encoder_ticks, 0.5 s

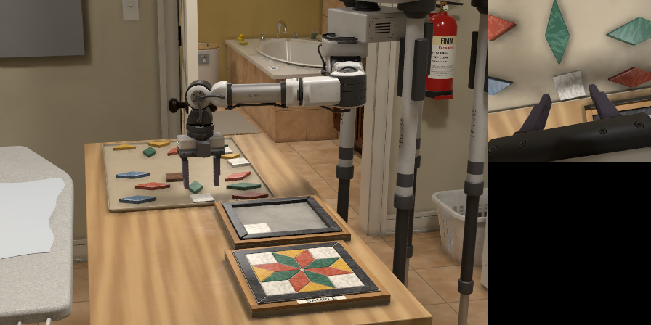R joints -64 94 92 92 86 88 74, 764 173 55, 0 0 -100, -98 20 0, 65. Torso joints 645. Base. Camera 1436 1832 655, -41 -86 -29, -90 43 0
1318,3115,3091,3093,3032,3051,2887,65,645,0,0,2048

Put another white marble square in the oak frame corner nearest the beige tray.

1319,3092,3117,3093,3056,3026,2880,65,645,0,0,2048
